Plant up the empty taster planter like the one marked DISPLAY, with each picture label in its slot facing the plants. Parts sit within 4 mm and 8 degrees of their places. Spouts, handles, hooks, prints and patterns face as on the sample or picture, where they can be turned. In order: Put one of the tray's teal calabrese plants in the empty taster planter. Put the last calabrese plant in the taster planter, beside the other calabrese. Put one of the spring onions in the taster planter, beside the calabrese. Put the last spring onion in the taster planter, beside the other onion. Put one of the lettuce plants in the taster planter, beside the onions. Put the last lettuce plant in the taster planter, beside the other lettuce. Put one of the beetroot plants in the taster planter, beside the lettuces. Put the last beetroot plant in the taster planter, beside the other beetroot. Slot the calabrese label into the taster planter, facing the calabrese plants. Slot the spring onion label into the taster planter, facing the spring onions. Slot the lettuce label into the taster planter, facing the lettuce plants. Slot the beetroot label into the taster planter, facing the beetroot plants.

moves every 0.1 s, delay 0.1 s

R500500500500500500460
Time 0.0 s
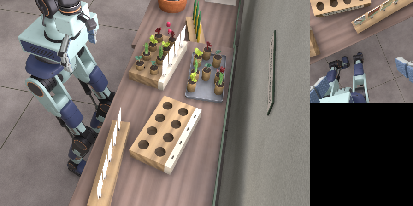C551 R433685455500600500459501409138e392592528

R504501502500500500460
R510504505500500500460
R521508510500500500460
R532512515500500500460
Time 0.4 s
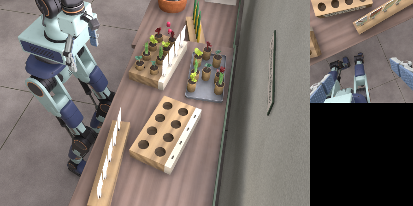C551 R438687457500600500459501409108e394592527

R540515519500500500460
R545516521500500500460
R546517521500500499473
R545517521
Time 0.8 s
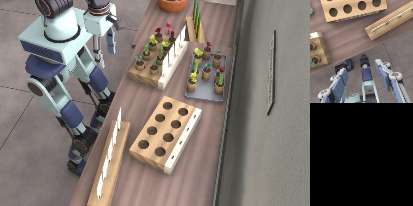C551 R454693464499600500459500409057e398591524

R545516521
R546516521
R546517522
R546517522
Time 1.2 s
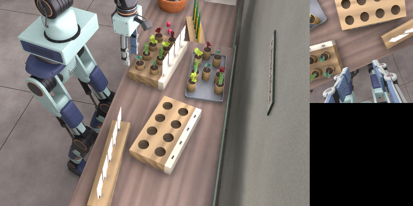C551 R474700473500600500459500409052e409592519

R545517521
R545517521
R545517521
R545517522
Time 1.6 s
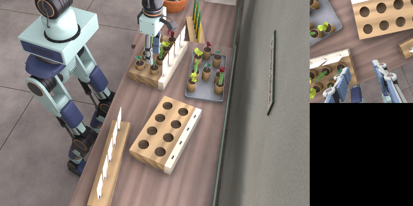C551 R496708483500600500459500409052e427597514

R545517522
R545517521
R545516521
R545516521
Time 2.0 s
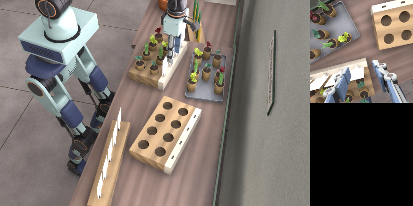C551 R514715491499600500459500409052e439602513

R545517521
R545518521
R544518521
R544518521
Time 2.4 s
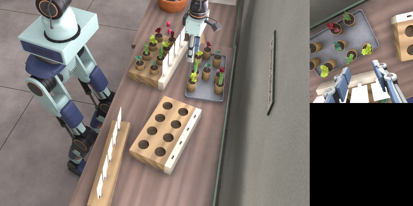C551 R536723501499600500459500409052e459616514

R540523519
R532530515
R519530508
R509523503
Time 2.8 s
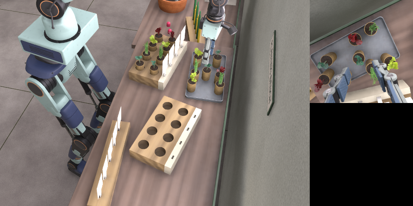C551 R549733507499600500459500409052e469627516

R503512500
R500505500
hold
hold
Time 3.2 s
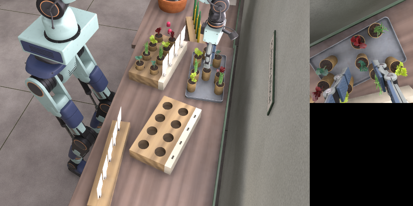C551 R551738507500600500459500409052e472631516

R500501499
R499508500
R498517500
R498525500
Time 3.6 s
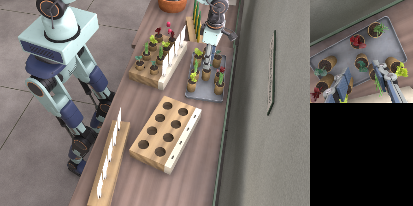C551 R550740507500600500459500409052e472631516

R499529499
R499527500
R499521500
R499513500
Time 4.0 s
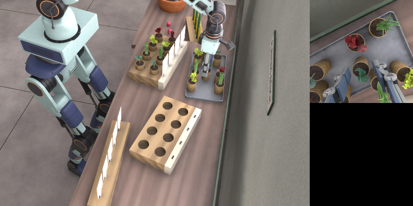C551 R550752507500600500459500409052e475636516

R500507500
R500503500
hold
hold
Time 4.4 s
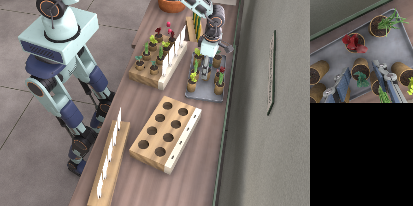C551 R550755507500600500459500409052e476638515

R500500500500500500484
hold
hold
hold
hold
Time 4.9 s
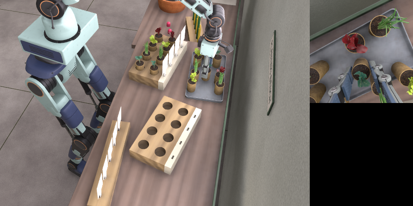C551 R550755507500600500459500409037e476638516

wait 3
R500492499
R501482498
R500468493
R500459487
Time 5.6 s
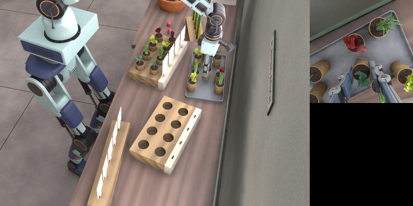C551 R550749506500600500459500409037e474635515

R498457476
R495465466
R491478456
R486489450
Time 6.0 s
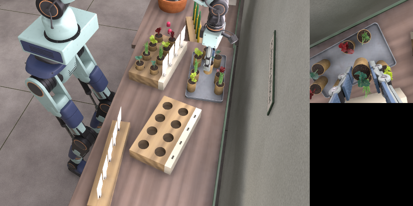C551 R549734497501600500459500409037e470629511

R481496449
R477498451
R474498451
R473498452
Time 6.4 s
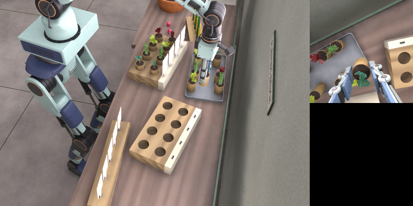C551 R539731473500600501459501409037e463625499

R473498453
R472498453
R472498454
R471499453
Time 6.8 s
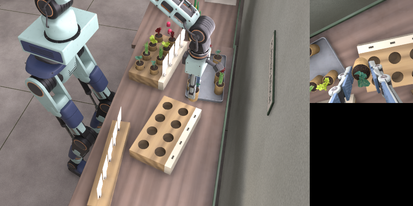C551 R527730453501600501459501409037e457623490

R471499453
R471498453
R472498453
R473499453
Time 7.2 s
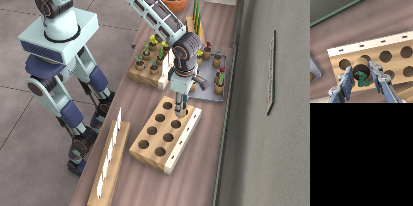C551 R514729432501600501459501409037e451624481

R473499452
R473502454
R477512461
R483522472
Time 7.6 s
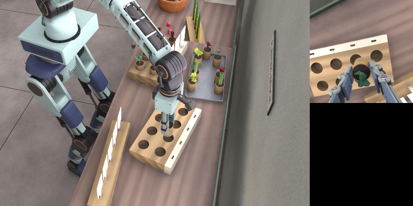C551 R503729414501600501459501409037e447628473

R491523484
R497518493
R500509499
R500503500
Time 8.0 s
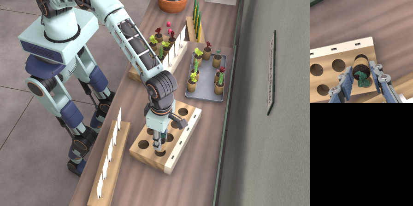C551 R498739406501600501459501409037e447634467

hold
hold
hold
R500505501
R500511502
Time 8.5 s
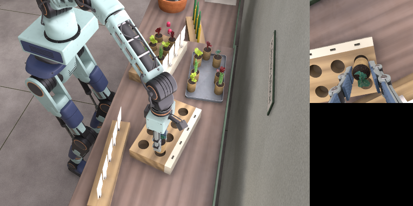C551 R498739406501600500459500409037e447634467

R500516501500500501500
R500517500
R500518500
R500516500
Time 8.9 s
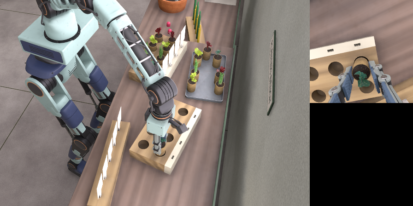C551 R498745407500600500459500409037e448637467

R500511500
R500505500
hold
hold
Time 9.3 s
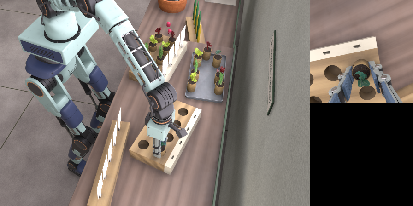C551 R498750407500600500459500409037e449639466

hold
R500501500500500500515
hold
R500500500
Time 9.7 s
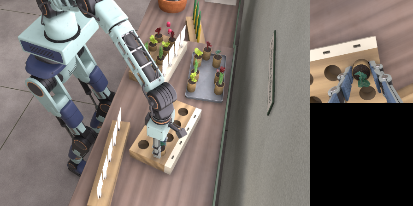C551 R498750407500600500459500409044e449639466

hold
hold
hold
R500492500
R500481500
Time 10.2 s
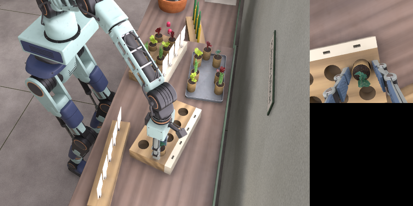C551 R498750407500600500459500409052e449638466

R500466500
R501455501
R505452508
R510458518
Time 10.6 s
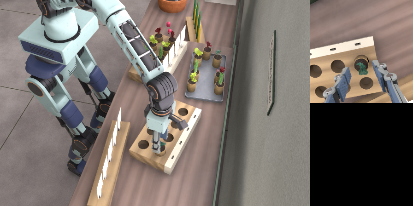C551 R498734407500600500459500409052e446630470

R518474533
R524490544500500500500
R526499550
R527501551
